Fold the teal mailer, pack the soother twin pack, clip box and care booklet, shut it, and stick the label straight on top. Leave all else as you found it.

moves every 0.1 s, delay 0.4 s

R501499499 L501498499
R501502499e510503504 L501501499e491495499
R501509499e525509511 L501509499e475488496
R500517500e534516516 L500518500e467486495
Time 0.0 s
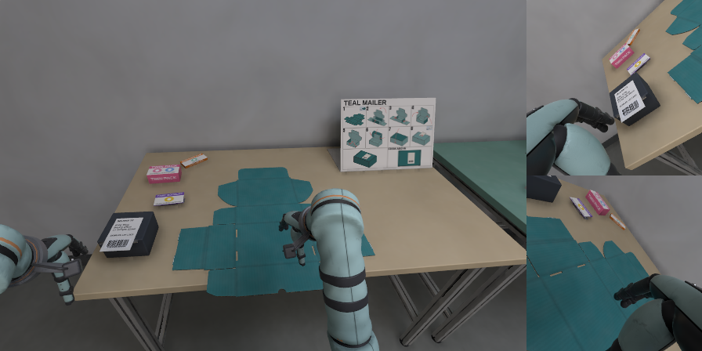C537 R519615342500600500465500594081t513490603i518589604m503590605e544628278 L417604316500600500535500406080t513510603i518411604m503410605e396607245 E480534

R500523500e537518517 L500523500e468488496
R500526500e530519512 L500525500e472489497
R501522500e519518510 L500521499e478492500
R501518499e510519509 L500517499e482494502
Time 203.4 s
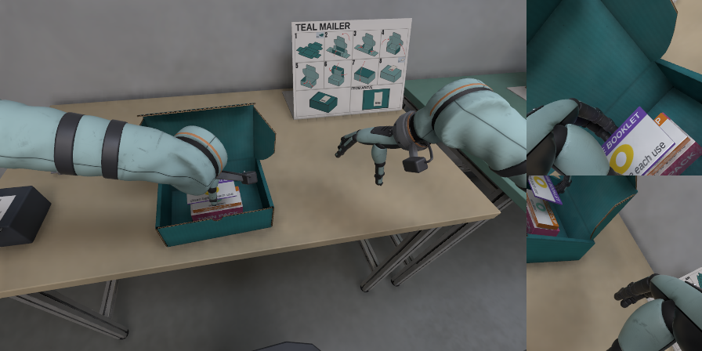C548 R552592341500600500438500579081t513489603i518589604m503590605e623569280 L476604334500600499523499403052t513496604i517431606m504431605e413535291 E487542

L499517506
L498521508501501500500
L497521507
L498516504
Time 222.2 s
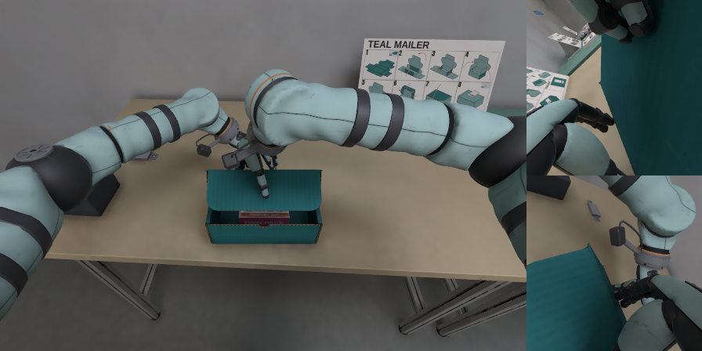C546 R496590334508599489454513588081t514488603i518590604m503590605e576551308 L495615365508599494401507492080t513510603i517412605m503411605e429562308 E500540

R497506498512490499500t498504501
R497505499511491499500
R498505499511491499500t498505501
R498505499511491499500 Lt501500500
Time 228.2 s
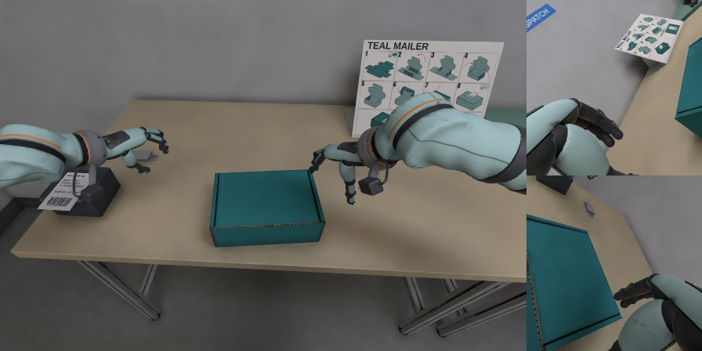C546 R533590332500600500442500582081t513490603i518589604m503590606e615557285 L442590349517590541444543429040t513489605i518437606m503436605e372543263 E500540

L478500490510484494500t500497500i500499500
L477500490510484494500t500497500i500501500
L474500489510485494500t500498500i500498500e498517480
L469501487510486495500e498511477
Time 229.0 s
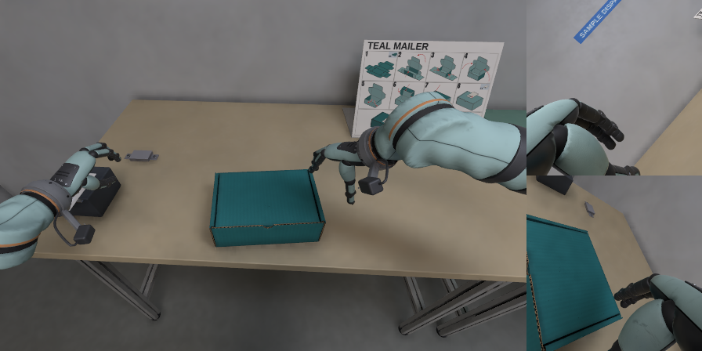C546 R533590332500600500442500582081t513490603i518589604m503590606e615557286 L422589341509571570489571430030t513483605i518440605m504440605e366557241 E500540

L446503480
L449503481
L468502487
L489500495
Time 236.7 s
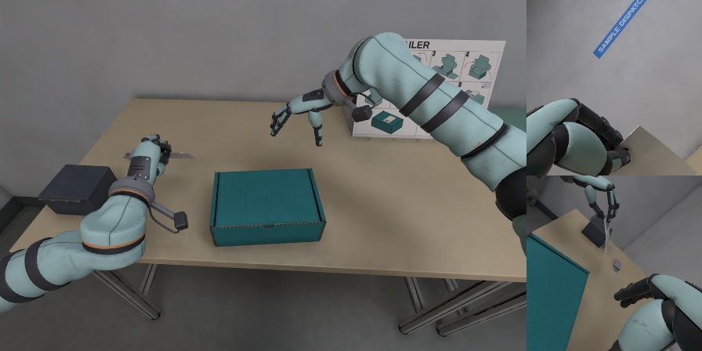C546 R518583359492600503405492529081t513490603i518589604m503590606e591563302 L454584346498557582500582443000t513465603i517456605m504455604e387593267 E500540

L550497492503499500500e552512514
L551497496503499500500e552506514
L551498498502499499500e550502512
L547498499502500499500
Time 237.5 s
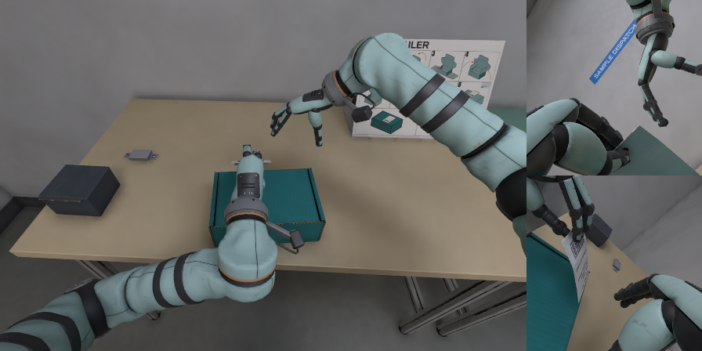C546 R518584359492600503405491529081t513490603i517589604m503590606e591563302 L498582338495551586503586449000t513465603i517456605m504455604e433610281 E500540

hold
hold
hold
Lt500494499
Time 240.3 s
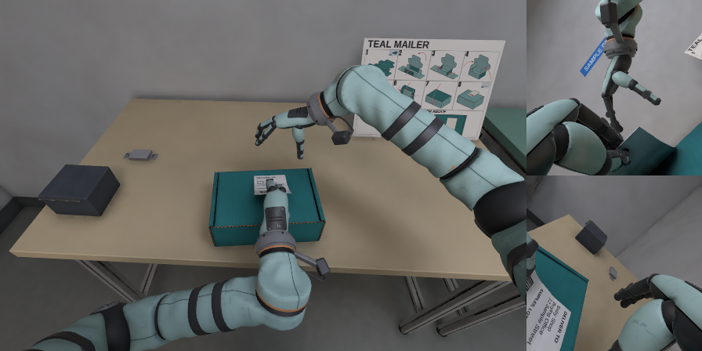C546 R508592359480598506406479528081t513490603i517589604m503590606e588573301 L506601333494557582506582443000t512465604i517456605m504455605e439617273 E500540

R490514498
R497511498
R500507498
hold
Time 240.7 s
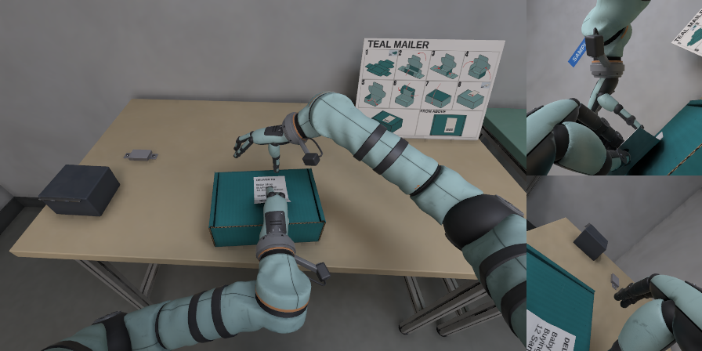C546 R495601358475597507407474528081t513490603i517589604m503590606e580580301 L506604331494564577506577436000t512465604i517456605m504455605e440618270 E500540

hold
R500502500 L500499500
Rt502500500
hold
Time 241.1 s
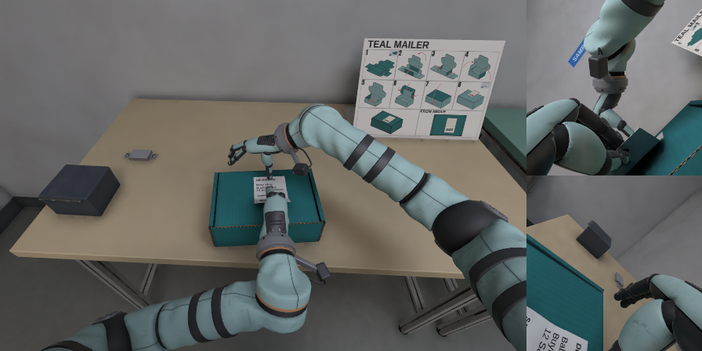C546 R493606357475597508407474528081t512490603i517589604m503590606e578582301 L506604331494564577506577436000t512465604i517456605m504455605e440618271 E500540

hold
hold
L501499500
Lt502492497m500504498
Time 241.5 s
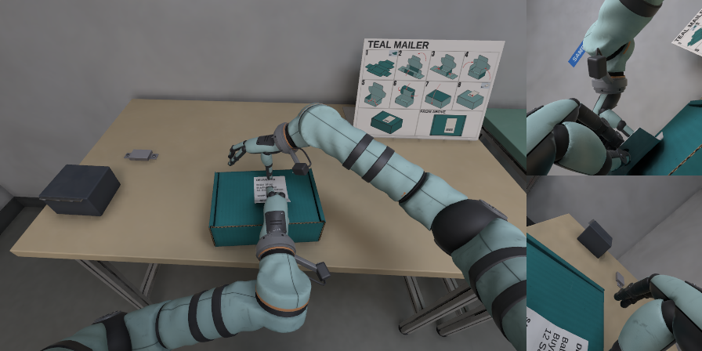C546 R493606358476597507407475528081t512489603i517589604m503590606e577582301 L506604332494564577506577436000t512465604i517457605m504455605e440618271 E500540

hold
Rt502501500
Lt502494498i500505498m500503498
Lt500498499i500502499m500501499
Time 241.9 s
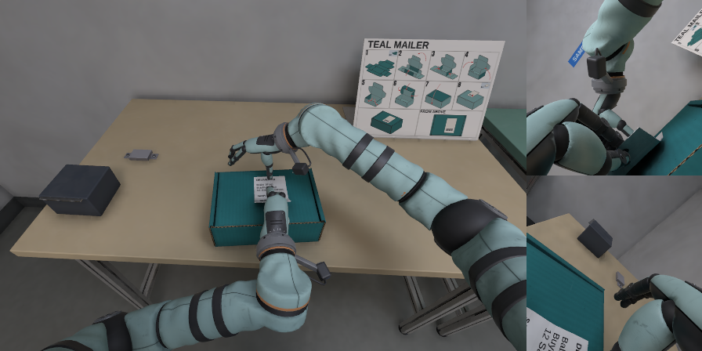C546 R493606358476597507407475528081t512489603i517589604m503590606e578582301 L506604332494564577506577436000t512465604i517457605m504456605e440618271 E500540

Lt500501500i500499500m500499500
Lt500501500i500498500m500498500
Rt502502500 Lt500502500i500498500m500498500
Lt501503500i500497500m500497500
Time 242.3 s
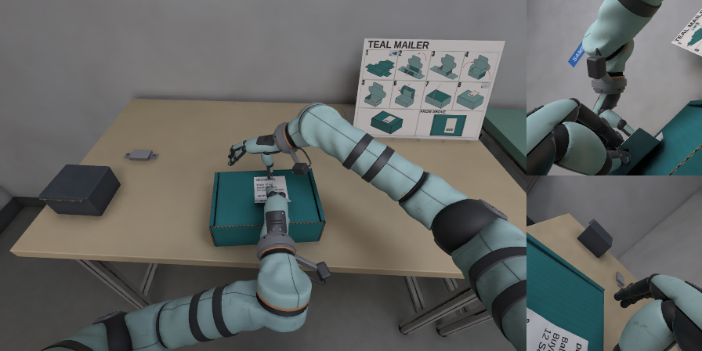C546 R493606358476597507407475528081t512489603i517589604m503590606e578582301 L506604332494564577506577436000t512465604i517457605m503456605e440618271 E500540

Rt502503501 Lt501506500i500494500m500494500
Rt503505502 Lt501510500i500492500m500492500
Rt503506502 Lt502510500
Rt503506501 Lt502509500i500496500
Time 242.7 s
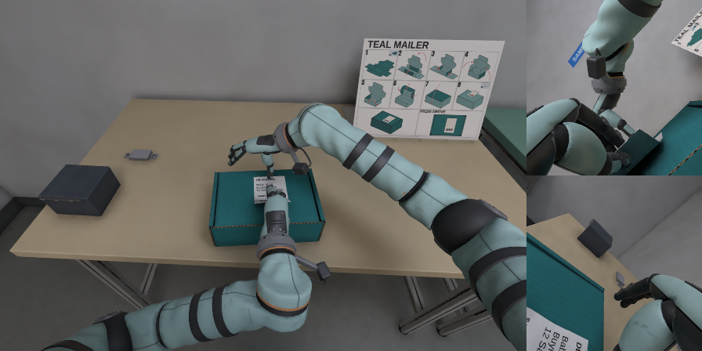C546 R493606358476597507407475528081t513489603i517589604m503590606e577582301 L506604332494564577506577436000t511467604i517455605m503454605e440618271 E500540

Rt503505501 L499498498t503506500e499498502
L500497492497500499500m500500501e502501498
Rt501503500 L501497485494500499500t502501501e507505492
L501497479490500500500e511507486
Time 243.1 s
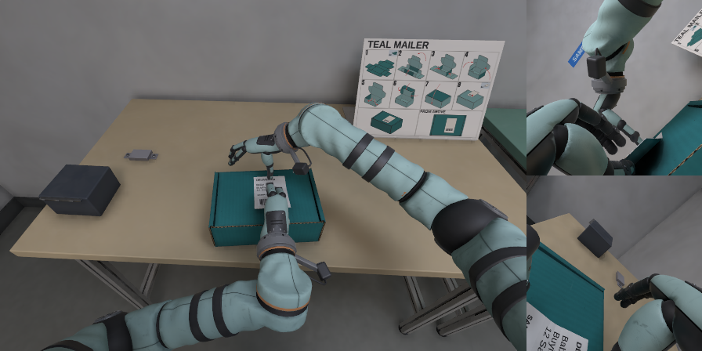C546 R493606358476597507407475528081t513490603i517589604m503590606e577582301 L506604332494564577506577436017t511477604i517447605m503446604e440618271 E500540

Rt498503501 L500499478487500499500t499496501e514508482
L494503478484500499500t499496500
Rt498503501 L487507478482499499500
Rt497503500 L485508478481499499500
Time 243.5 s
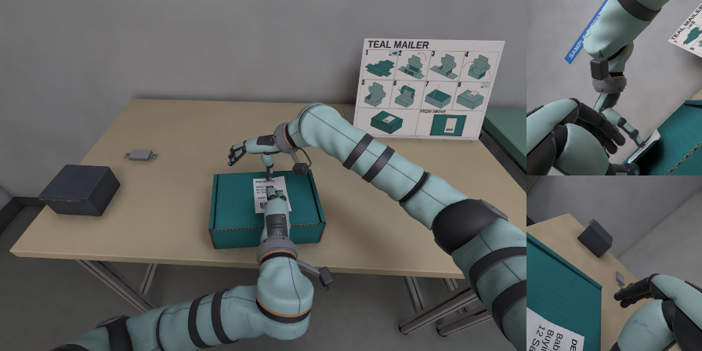C546 R493606358476597507407475528081t516492603i517589604m503590606e577582301 L506604327495569572507573431022t514481604i517446605m503446605e441619269 E500540

L486509480481500499500e512508474
Rt496503500 L491514492482499498500e510503488
L496517503483499499500e509499500
L499510505489500500500e506498504
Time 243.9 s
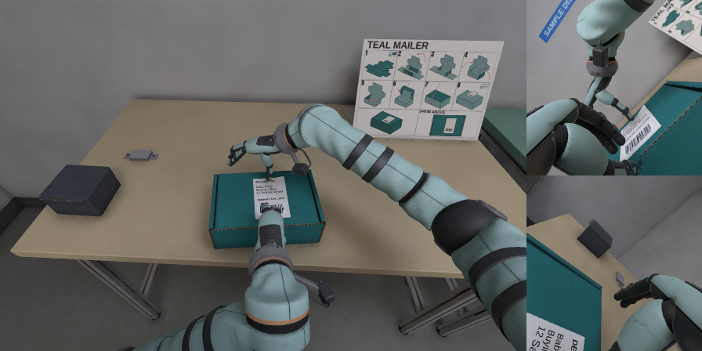C546 R493606358476597507407475528081t515492603i517589604m503590606e577582301 L503607317496585553508553416018t513477605i517446605m503446605e447624259 E500540

Rt496503501
Lm500499500
Rt496503500 Lm500498500
hold
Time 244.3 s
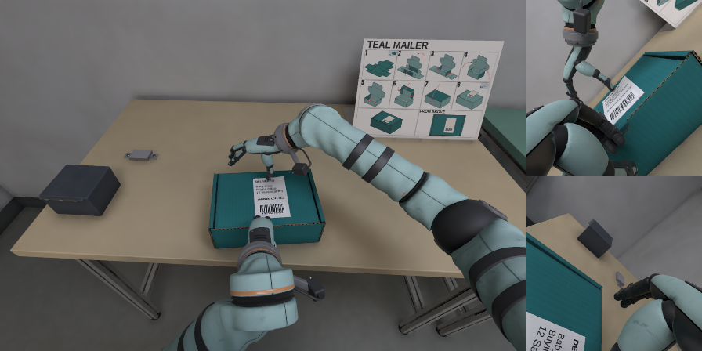C546 R493606358476597507407475528081t514493603i517589604m503590606e577582302 L500614314497596529509529405018t513477605i517446605m503446605e451625253 E500540

hold
Lm500497501
hold
L499500500
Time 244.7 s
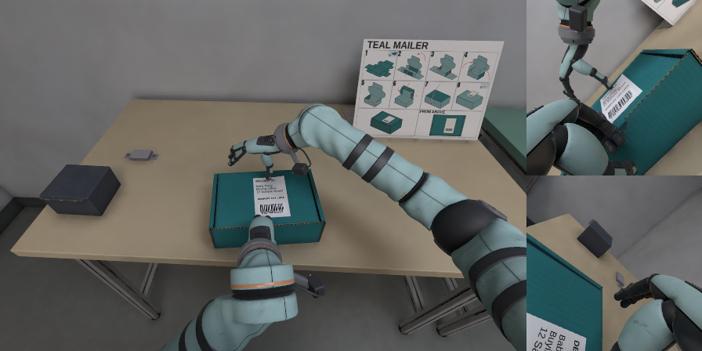C546 R493606358476597507407475528081t513493603i517589604m503590606e577582302 L500614314497596528509528404018t513477605i517446605m503447605e452625254 E500540

Rt499501501
Lm500497502
hold
Rt500501500
Lm500497501
hold
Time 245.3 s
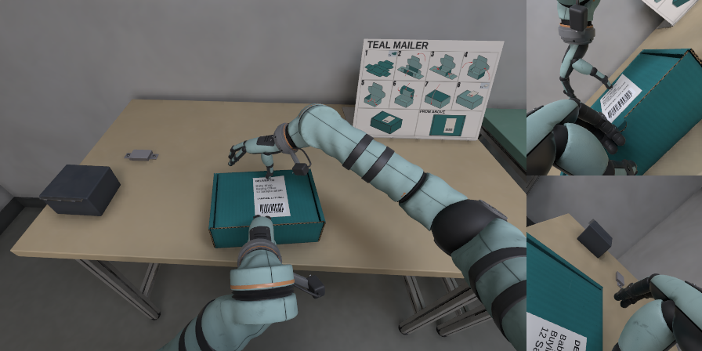C546 R493606358476597507407475528081t512494603i517589604m503590606e577582302 L500614314497596528509528405018t513477605i517446605m503446605e451625254 E500540

Rt501501500 Lm500497500
R500502496
R500502488
R500502482 Lm500496501
R501502480t505500501 L500500500
R501502479
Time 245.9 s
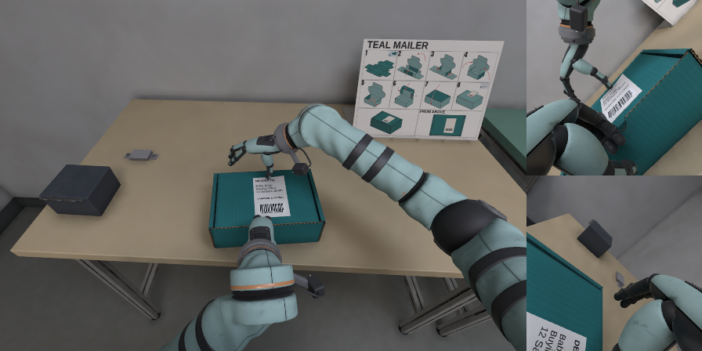C546 R493606358476597508407475528081t512494603i517589604m503590606e577582302 L500614314497596528509528405018t513477605i517446605m504446605e451625254 E500540

R501502479t506499500
R501502480t506498500 Lm500496501
R501502480t506498500
R501501480t506498500
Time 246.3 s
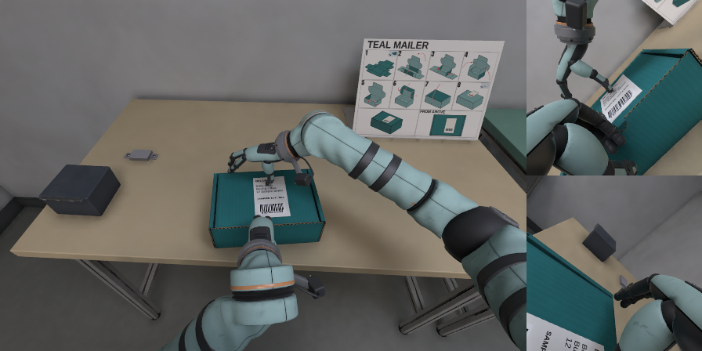C546 R493607351476597508407475528081t510496603i517589604m503590606e581584299 L500614314497596528509528405018t513477605i517446605m504446605e452625253 E500540

R501501480
R501501480t504499500
R501501480 Lm500495502
R500501483
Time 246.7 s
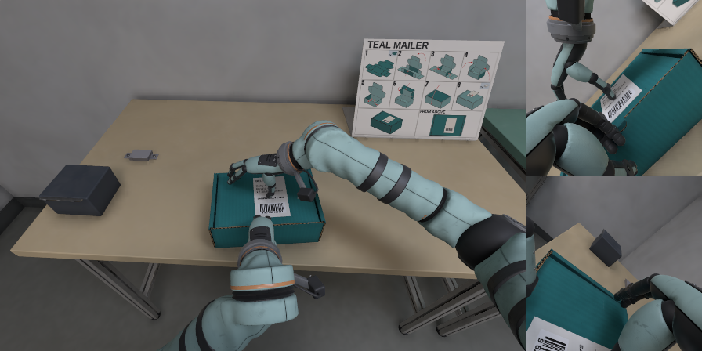C546 R494607342476597508407475528081t513496604i517589604m503590606e586585297 L500614314497596528509528405018t513477605i517446605m504446605e452625253 E500540

R500501491t502499500
Rt501499500 Lm500496501
hold
hold
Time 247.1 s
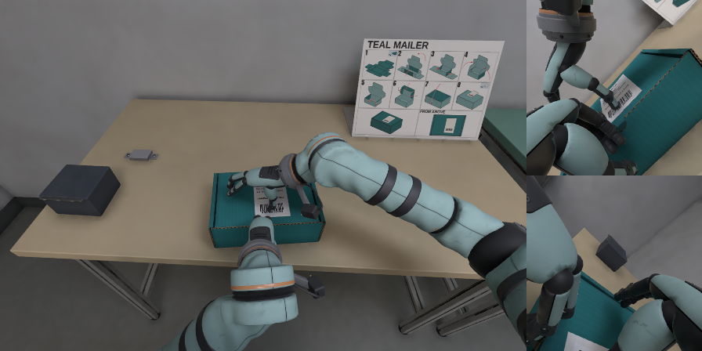C546 R494607334476597508407474528081t515495604i517589604m503590606e590587294 L500614314497596528509528405018t513477605i517446605m503445605e452625253 E500540

Rt500499500
hold
Rt500499499
R500496500 L499497499t500503500i500495501m500492501
R500483500t500499499 L500487495t500509500i500490501m500485500e507498503
R506472500t498497501 L495477494t500514500i500485500m500482498e508496508
R526474501500502499500t498496501 L477473503t500517500i500483500m500485499e496494517
R545480504499504498500t498496500 L462472515t500519500i500482500m500487500e486493523
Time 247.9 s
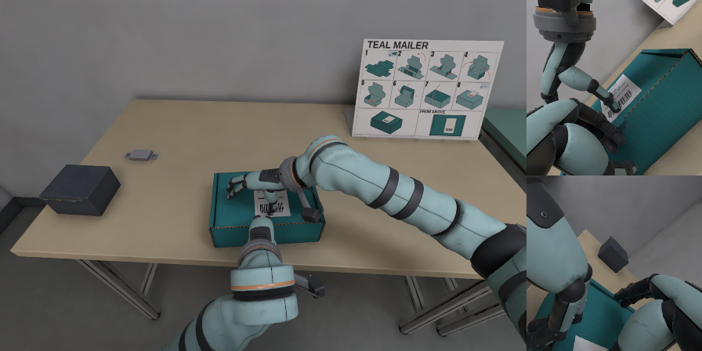C546 R494607333476597508407474528081t515495604i517589604m503590606e590587294 L500614314497596528509528405018t513477605i517446605m503445606e452625254 E500540

R552483505499505498500 L458472523t500519499i500482499m500487500e487492523
R552483506499504498500e533485481 L459473526t500516498i500488499m500487500e491492521
R552484506499504497500 L458473524500499500500i500491498e495492520
R552483506499505497500 L456472520m500496500e498491519
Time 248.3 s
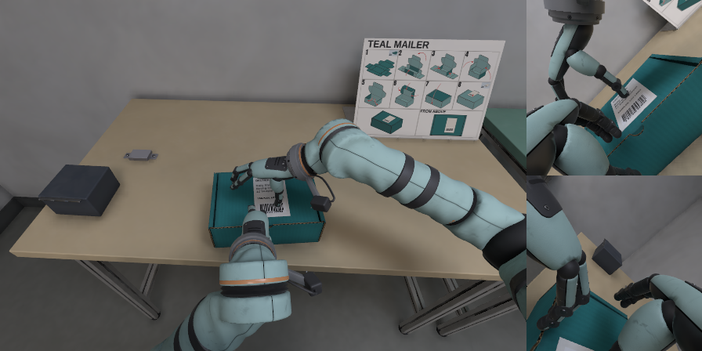C546 R499598333476597508408475529081t514492604i517589604m503590606e595581294 L496606313498596528509528404047t513489605i517431606m503427605e452624256 E500540

R552483506499505498500 L454471514e500490519
R553483506499504498500 L459474508e497490518
R553483506499504497500 L477485503
R545485505499504497500 L493495500
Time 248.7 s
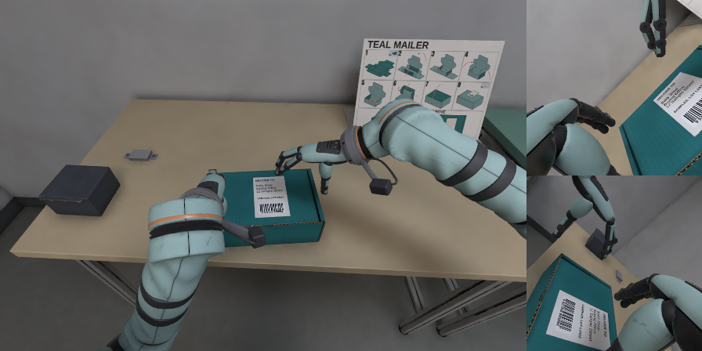C546 R522591336479597508409478536081t513490603i517589604m503590606e610574285 L477594324498596527509527404080t513509604i517413605m503411605e449620266 E500540

R525491502
R507496500
hold
hold
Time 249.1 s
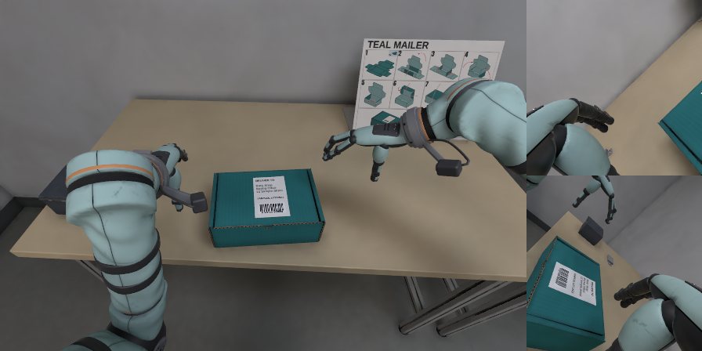C546 R546585339483598509411481542081t513490603i517589604m503590606e621566275 L462585329498596527509527404080t513511603i517411604m503411605e449617272 E500540

hold
hold
L499498499
hold
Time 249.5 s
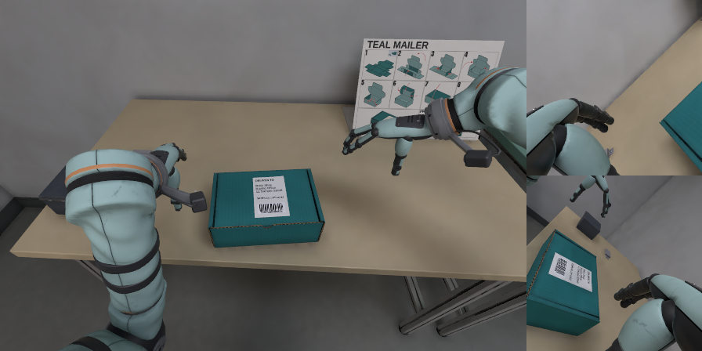C546 R552583340484598509412482544081t513490603i517589604m503590606e623563273 L462585329498596528509528404080t513511603i517411604m503411605e449617272 E500540

hold
hold
hold
L499498498
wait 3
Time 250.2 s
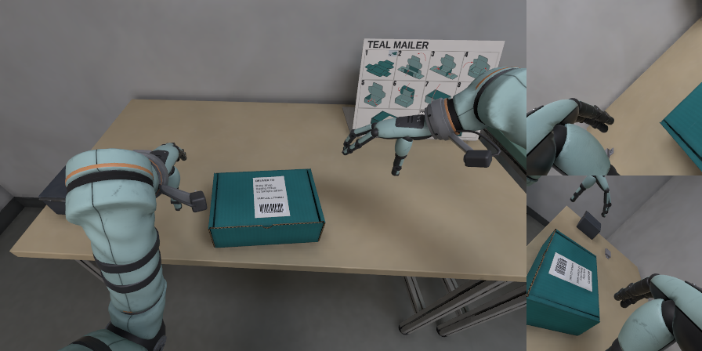C546 R552583340484598508412482544081t513490603i517589604m503590606e623563273 L462585329498596528509528404080t513511603i517411604m503411605e449617272 E500540

hold
hold
hold
hold
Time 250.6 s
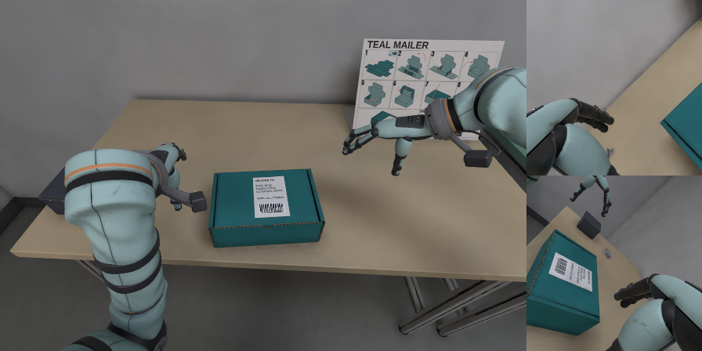C546 R552583340484598508412482544081t513490603i517589604m503590606e623563273 L462585329498596528509528404080t513511603i517411604m503411605e449617272 E500540

hold
hold
hold
hold
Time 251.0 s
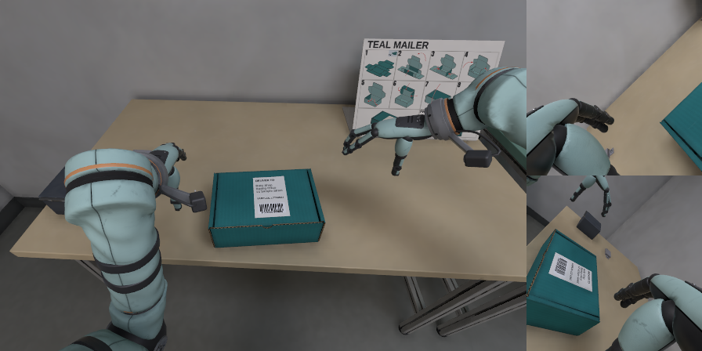C546 R552583340484598508412482544081t513490603i517589604m503590606e623563273 L462585329498596528509528404080t513511603i517411604m503411605e449617272 E500540

hold
hold
hold
hold
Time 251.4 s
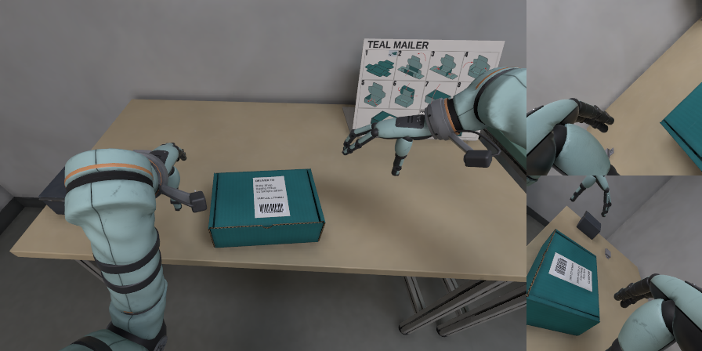C546 R552583340484598508412482544081t513490603i517589604m503590606e623563273 L462585329498596528509528404080t513511603i517411604m503411605e449617272 E500540

done
